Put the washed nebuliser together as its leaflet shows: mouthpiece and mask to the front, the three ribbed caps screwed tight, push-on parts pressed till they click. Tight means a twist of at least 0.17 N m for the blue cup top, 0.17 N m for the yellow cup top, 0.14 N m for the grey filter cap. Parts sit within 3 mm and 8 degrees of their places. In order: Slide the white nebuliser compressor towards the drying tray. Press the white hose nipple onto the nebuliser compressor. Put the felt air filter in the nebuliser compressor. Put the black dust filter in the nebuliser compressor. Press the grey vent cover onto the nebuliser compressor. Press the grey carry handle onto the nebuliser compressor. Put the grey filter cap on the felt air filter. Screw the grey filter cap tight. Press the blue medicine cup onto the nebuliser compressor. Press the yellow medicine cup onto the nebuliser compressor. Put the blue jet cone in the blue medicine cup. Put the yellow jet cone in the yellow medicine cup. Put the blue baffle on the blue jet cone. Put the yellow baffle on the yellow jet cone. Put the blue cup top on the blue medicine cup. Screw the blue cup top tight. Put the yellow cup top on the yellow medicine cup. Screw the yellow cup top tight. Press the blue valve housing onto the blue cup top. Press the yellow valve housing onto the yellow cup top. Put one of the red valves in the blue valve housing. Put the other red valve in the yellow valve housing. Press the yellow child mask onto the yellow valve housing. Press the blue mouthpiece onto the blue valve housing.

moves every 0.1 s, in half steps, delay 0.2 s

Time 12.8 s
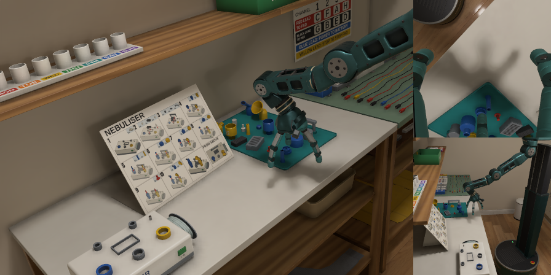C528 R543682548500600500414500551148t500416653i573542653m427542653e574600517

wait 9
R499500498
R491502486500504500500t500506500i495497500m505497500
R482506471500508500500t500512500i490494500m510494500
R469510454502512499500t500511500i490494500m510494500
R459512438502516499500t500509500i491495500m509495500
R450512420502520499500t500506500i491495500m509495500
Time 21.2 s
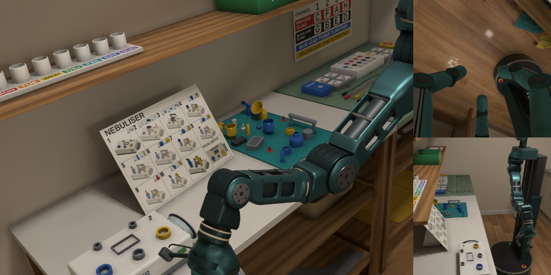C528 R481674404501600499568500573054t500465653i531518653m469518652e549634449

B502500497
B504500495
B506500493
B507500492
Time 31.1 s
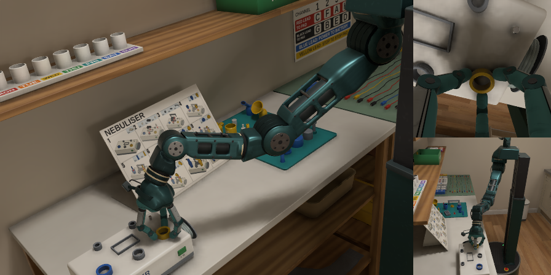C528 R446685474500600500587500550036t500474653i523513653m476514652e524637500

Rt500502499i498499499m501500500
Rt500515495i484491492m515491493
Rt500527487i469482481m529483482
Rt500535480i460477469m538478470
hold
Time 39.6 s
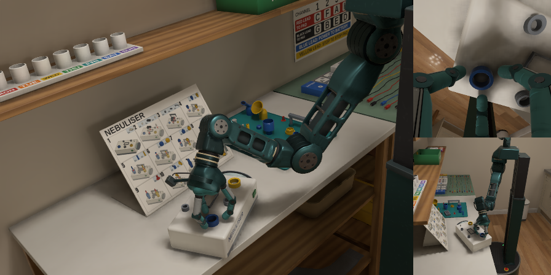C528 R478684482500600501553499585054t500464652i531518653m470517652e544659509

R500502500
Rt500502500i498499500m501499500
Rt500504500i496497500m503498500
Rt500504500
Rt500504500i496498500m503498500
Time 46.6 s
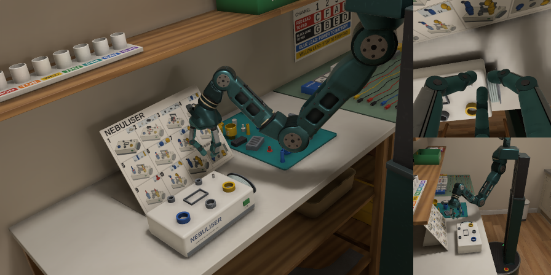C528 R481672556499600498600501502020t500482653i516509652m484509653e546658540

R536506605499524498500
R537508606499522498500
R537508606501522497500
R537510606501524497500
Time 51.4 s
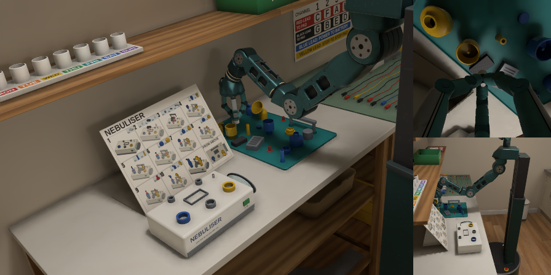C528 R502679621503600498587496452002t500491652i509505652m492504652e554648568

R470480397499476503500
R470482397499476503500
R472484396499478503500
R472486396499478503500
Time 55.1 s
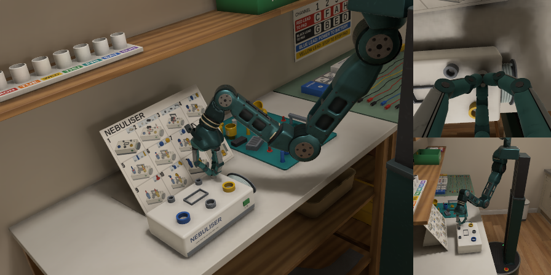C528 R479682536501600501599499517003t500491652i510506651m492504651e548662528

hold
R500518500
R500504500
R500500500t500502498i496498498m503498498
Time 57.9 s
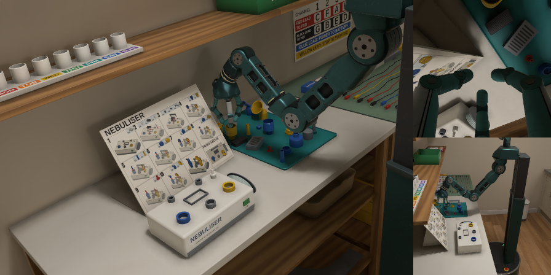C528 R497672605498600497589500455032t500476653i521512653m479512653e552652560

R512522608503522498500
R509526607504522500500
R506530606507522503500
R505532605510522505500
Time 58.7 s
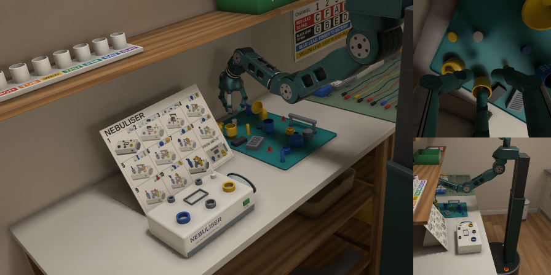C528 R501684649493600506570509429032t500476653i521512653m479512653e553637579

R500540538511510510500
R500534519508506505500
R499520505
R498506501503500501500
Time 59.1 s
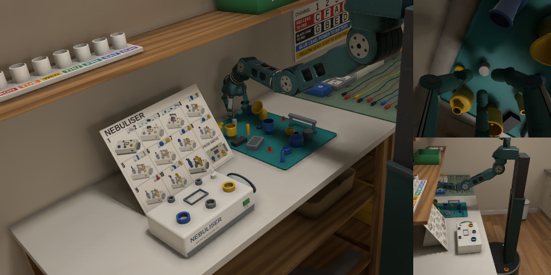C528 R502692659488598513563517425032t500476653i521512653m479512653e554634582

hold
hold
R498512501
R498522501
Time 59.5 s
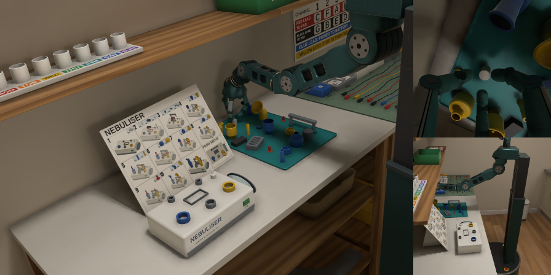C528 R502693659488598515563519425032t500476653i521512653m479512653e554634581

R500526500
R500524500t500503500i497498500m503498500
R500520500t500505500i495497500m505497500
R500514500t500505500
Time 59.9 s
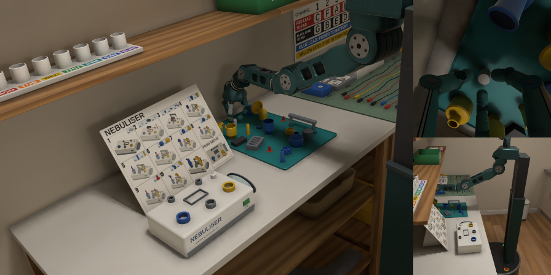C528 R501698659488598515563519425031t500476653i521512653m479512653e554632582

R500508500t500505500i495497500m505497500
Rt500505500i495497500m505497500
Rt500505500i495497500m505497500
Rt500501499i498499499m502499499
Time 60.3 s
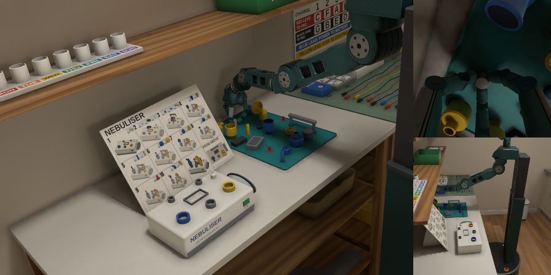C528 R501700659488598515563519425019t500482653i515509653m485509653e553630583

Rt500504497i494497496m506497496
Rt500505497i493496496m507496496
hold
Ri494497497m506497497
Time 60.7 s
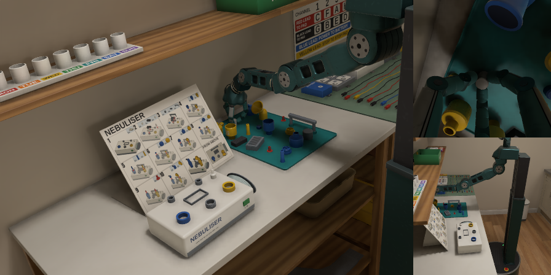C528 R501700659488598515563519425017t500483652i514508653m486508653e553630583

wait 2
R500482500500498500500
R499464498
R497448483496494498500
R496442463490490492500
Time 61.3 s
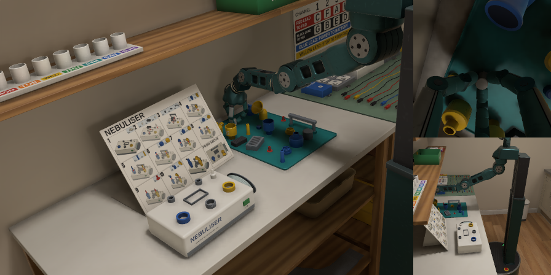C528 R501699659488598515563519425016t500484652i514508652m486508652e553631583

R497440434486482488500
R496446409483476487500
R495452388483470487500
R492458379487468489500
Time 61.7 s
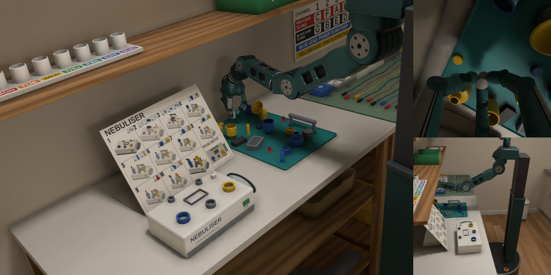C528 R501686649493599507571510431016t500484652i514508652m486508652e554639577

R491464374489466493500
R490470372492466498500
R488474372496466500500
R487478370498466501500
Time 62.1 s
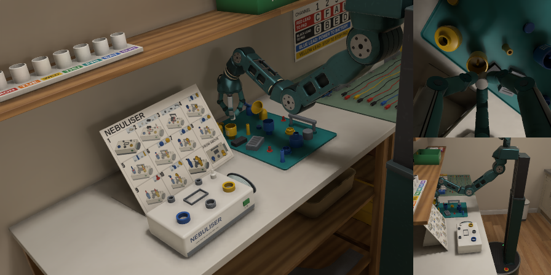C528 R500678627498600499584501446016t500484652i514508652m486508652e553646570

R485480368498466501500
R484484369498466501500
R481486369499466503500
R479488370501464502500
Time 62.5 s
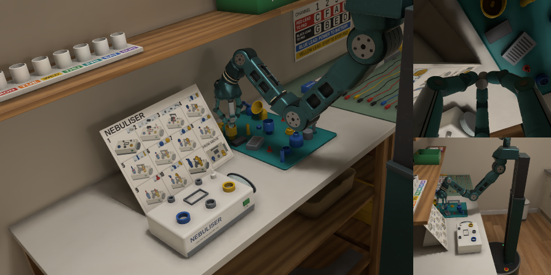C528 R497673600498600498595502468016t500484652i514508652m486508652e553655558

R478490371500464500500
R475492370499462498500
R473494371500462500500
R471496372500464500500
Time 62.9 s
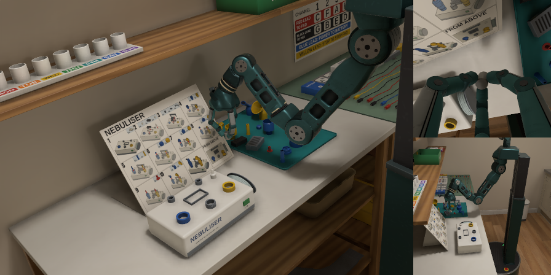C528 R492670569497600498600503496016t500484652i514508652m486508652e551660543

R473496371500464500500
R474496373499462503500
R474498373499462505500
R475500375498464508500
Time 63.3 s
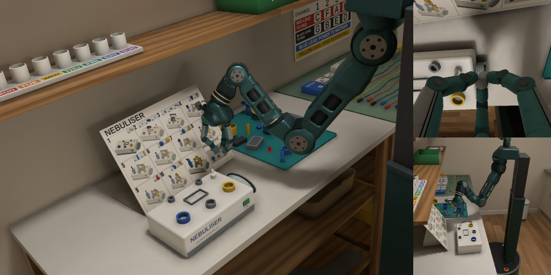C528 R487669545498600499598502520016t500484652i514508652m486508652e548661535

R476504379495466510500
R476506388492470514500
R481512406492474514500
R485518425491480512500
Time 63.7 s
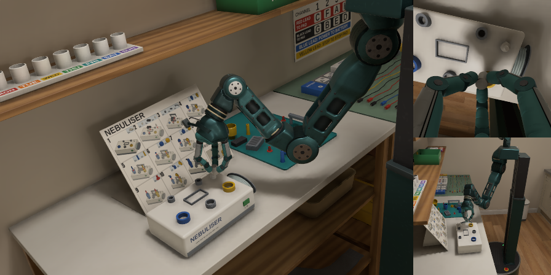C528 R481670516492600496588509547016t500484652i514508652m486508652e547662522

R490524452494488509500
R494528475494494506500
R498518489
R501508497
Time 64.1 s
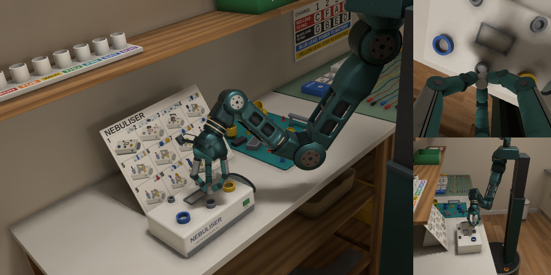C528 R478674501485598490580518558016t500484652i514508652m486508652e551664518

hold
hold
hold
hold
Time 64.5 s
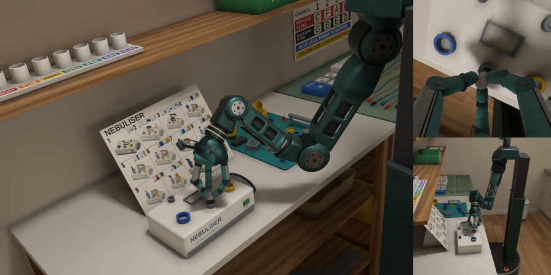C528 R478675501485598489580519558016t500484652i514508652m486508652e552664518

hold
R499498503
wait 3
R500506500501500502500
R500510500500500504500
R500514500
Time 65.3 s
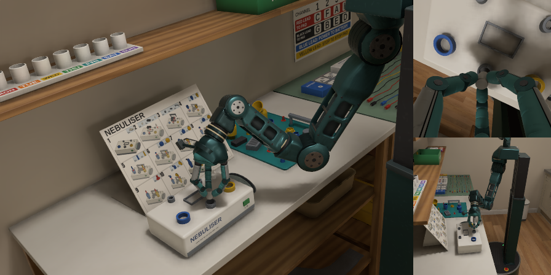C528 R478675501484598489580519557016t500484652i514508652m486508652e552664518

R500514500
R500516500
R500514500
R500512500
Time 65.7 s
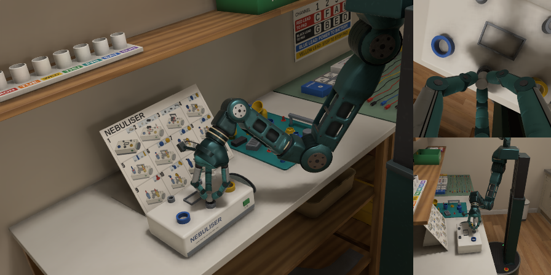C528 R478678501483598489579521558016t500484652i514508652m486508652e554665518

R500510500
hold
R500502500
hold
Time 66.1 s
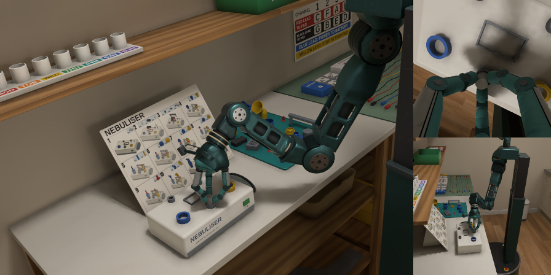C528 R477681501483598489579521557016t500484652i514508652m486508652e555666519

hold
R500498500t500502500i497498499m503499499
Rt500501500i499500500m500500501
R500498500t500499500i501500500m499500500
R500498500t500498499i501501499m499501499
Rt500497499i502501499m498501499
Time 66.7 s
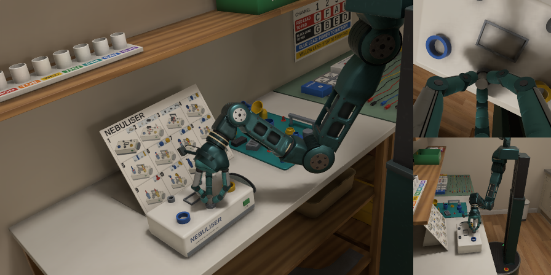C528 R477681501483598489579521558017t500483653i515509653m485508653e555666518

Rt500497500i503502500m497501500
Rt500497500i504502500m497502500
Rt500497500m497502500
R500492500t500498500i502501500
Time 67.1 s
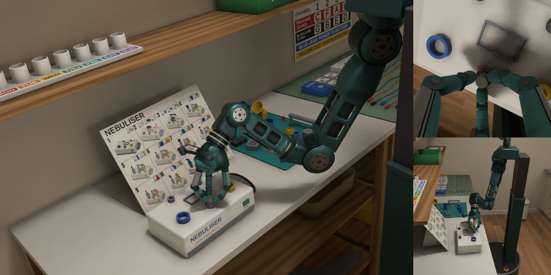C528 R477680501483598489579521558023t500480652i517510652m483510652e555666518

R500478500m498501500
R501462506502500499500
R504448518502500496500
R509452541505502490500
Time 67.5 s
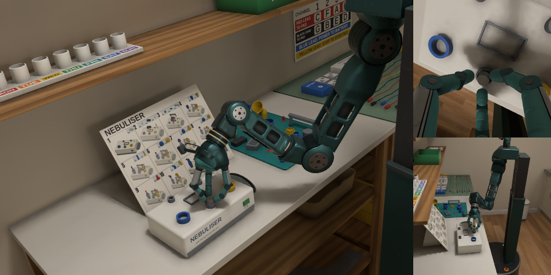C528 R477678501483598489579521558028t500478652i519511652m481511652e554666518

R516470572508504486500
R522490594510506482500t500494500i505503500m495503500
R526504604510508485500t500488500i510506500m490506500
R527510605509508488500t500488500i510506500m490506500
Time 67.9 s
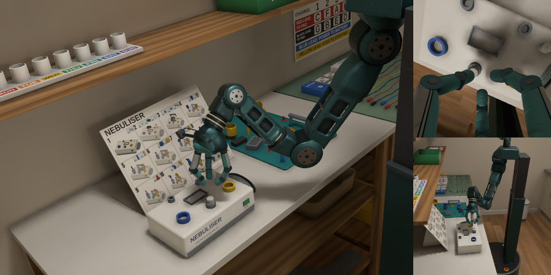C528 R480669512490599494581512557029t500478652i520511652m480511652e546661524

R528512607507508489500
R527512605506508491500
R527512605504508495500
R528514604502510496500
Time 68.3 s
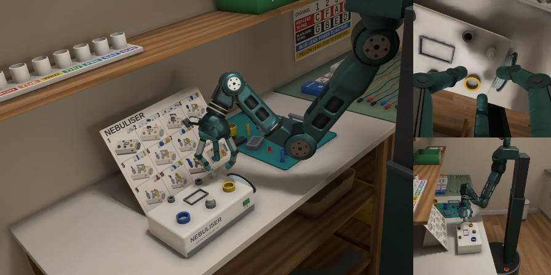C528 R486671535499600499585501552053t500465652i530517652m470517652e547661533

R529516606501510497500
R529516606499512498500
R531516605497514499500
R531516605496514500500
